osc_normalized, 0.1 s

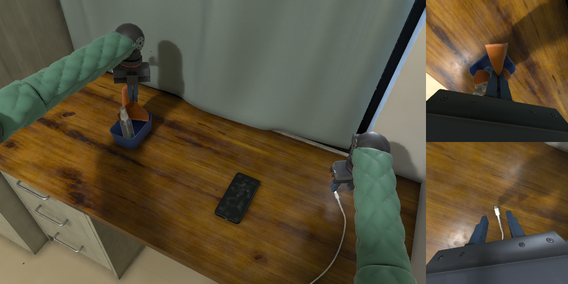R 1021 -268 793, 15 9 -98, 53 -85 0, 40. L 988 438 876, -14 2 -99, 64 -76 -11, 4. Camera 311 -197 1638, 60 30 -74, 46 -89 1

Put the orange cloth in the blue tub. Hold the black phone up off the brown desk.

[0.000, 0.001, 0.000, 0.000, 0.000, 0.000, 0.27, -0.016, -0.001, -0.107, 0.000, 0.000, 0.000, 1.00]
